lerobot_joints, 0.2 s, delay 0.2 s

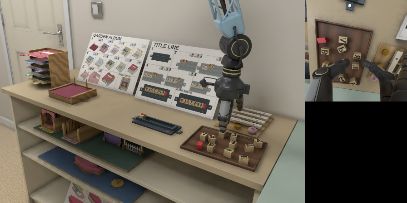R joints 6 83 -7 75 22 22 -59, 763 -135 868, 2 2 -100, 86 51 2, 33, tips 0 -29 176, 30 124 157, 0 27 178, -30 124 157. Torso joints 899. Camera 34 -736 1302, 53 77 -37, 83 -56 2
{"j1.pos": 6.4, "j2.pos": 83.3, "j3.pos": -7.3, "j4.pos": 75.2, "j5.pos": 22.4, "j6.pos": 22.2, "j7.pos": -59.0, "grip.pos": 22, "thumb_x.pos": 0.0, "thumb_y.pos": -29.3, "thumb_z.pos": 175.7, "index_x.pos": 30.3, "index_y.pos": 124.3, "index_z.pos": 157.0, "middle_x.pos": 0.0, "middle_y.pos": 26.9, "middle_z.pos": 177.6, "ring_x.pos": -30.3, "ring_y.pos": 124.3, "ring_z.pos": 157.0, "t1.pos": 898.5}

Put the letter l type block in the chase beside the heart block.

{"j1.pos": 8.7, "j2.pos": 85.7, "j3.pos": -7.6, "j4.pos": 69.7, "j5.pos": 21.2, "j6.pos": 24.8, "j7.pos": -60.2, "grip.pos": 22, "thumb_x.pos": 0.0, "thumb_y.pos": -29.5, "thumb_z.pos": 175.6, "index_x.pos": 30.3, "index_y.pos": 124.3, "index_z.pos": 157.6, "middle_x.pos": 0.0, "middle_y.pos": 27.0, "middle_z.pos": 177.5, "ring_x.pos": -30.3, "ring_y.pos": 124.3, "ring_z.pos": 157.6, "t1.pos": 898.5}
